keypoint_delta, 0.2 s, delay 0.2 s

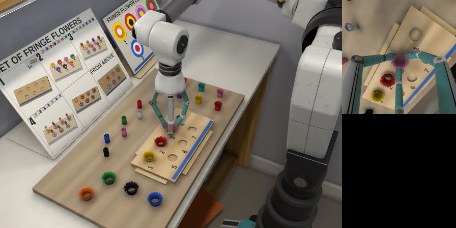R -1 711 756, 0 100 0, 88 0 -47, 21, tips 0 -14 199, 15 10 200, -16 10 200. Base. Camera 756, 0 66 75, 100 0 0

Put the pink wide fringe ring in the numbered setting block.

R500500500496500502504500498t500498500i502501500m497501500
